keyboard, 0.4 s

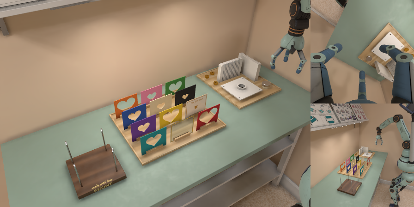R 562 637 1046, 0 100 0, -61 0 79, 98, tips 0 -61 147, 48 27 147, -48 27 147. Base. Camera 876, -2 62 78, 100 4 0

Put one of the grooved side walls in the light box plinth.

> d12 f12 w32 k1 e43 x30 thumb 0 10 0 index -11 -7 -9 middle 11 -7 -9
